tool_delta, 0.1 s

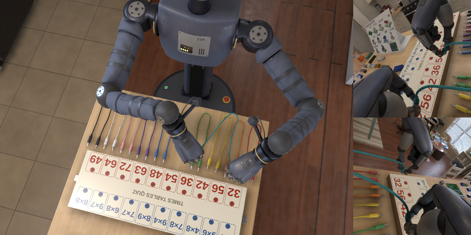R 46 1136 316, 7 100 -3, 60 -7 -80, 0, tips 13 36 124, 16 58 126, 6 44 66, -10 42 58, -22 41 53. L 172 1136 257, -11 99 -2, 85 11 51, 0, tips 14 -35 124, 16 -57 126, 7 -44 65, -10 -42 58, -21 -41 53. Base. Camera 1291, -1 93 37, 100 1 0

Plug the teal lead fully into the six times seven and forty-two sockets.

R477540509496524521500t502510498i502490497m500500498r500500499l500500499 L449469507506521471499t502488496i502512496m500499498r500499499l500500500 B500500500
